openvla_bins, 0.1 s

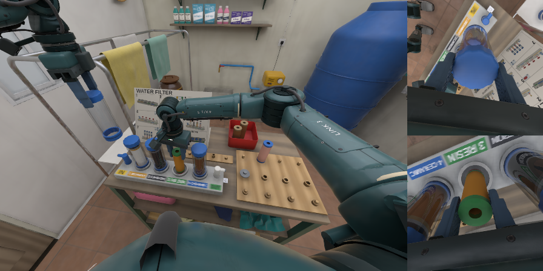R -104 78 544, -1 75 67, -96 -20 21, 40. L -325 -109 395, 0 74 67, -24 -65 72, 57. Base. Head -13 42. Camera 561, 0 -74 -67

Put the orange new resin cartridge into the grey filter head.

128 128 128 128 128 128 129 128 128 128 128 128 128 109 128 128 128 128 128
